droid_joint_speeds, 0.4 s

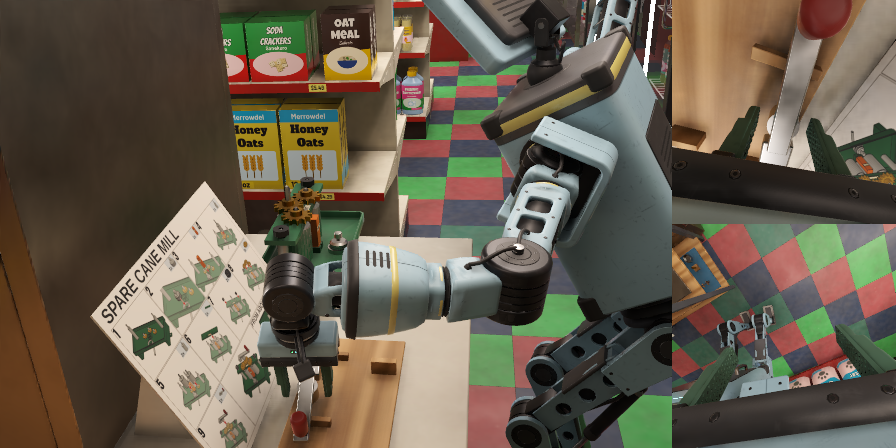R joints 42 130 26 121 -35 97 -140, 293 -318 299, 0 0 -100, 0 -100 0, 110. L joints 139 99 -103 74 -82 97 -93, 330 699 28, 7 -21 -98, 94 35 -1, 54. Torso joints 368. Base. Camera -140 1485 741, 41 -80 -44, -90 -42 -7

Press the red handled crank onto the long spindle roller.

[0.00, 0.00, 0.00, 0.00, 0.00, 0.00, 0.00, 0.00, 0.00, 0.02, 0.00, 0.02, 0.00, -0.02, 0.00, 1.00, 0.000, 0.000, 0.000, 0.000]
